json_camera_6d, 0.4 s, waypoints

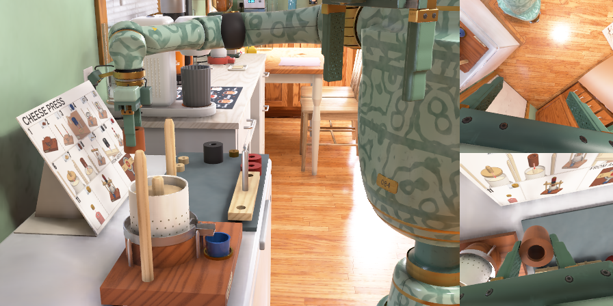R -214 -35 1253, 1 95 31, 7 -31 95, 46. L 144 -77 579, 1 95 31, 48 26 -84, 110. Base. Camera 1375, -1 -95 -31
{"right": {"position": [-0.214, -0.035, 1.253], "rotation": [-0.997, -0.009, 0.075, 0.074, -0.310, 0.948], "gripper": 0.046}, "left": {"position": [0.144, -0.077, 0.579], "rotation": [0.879, -0.157, 0.451, 0.477, 0.264, -0.838], "gripper": 0.110}, "base": [0.000, 0.000, 0.000]}

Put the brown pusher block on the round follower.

{"right": {"position": [-0.211, -0.027, 1.151], "rotation": [-0.999, 0.001, 0.039, 0.037, -0.307, 0.951], "gripper": 0.036}, "left": {"position": [0.145, -0.077, 0.579], "rotation": [0.879, -0.157, 0.451, 0.477, 0.265, -0.838], "gripper": 0.110}, "base": [0.000, 0.000, 0.000]}
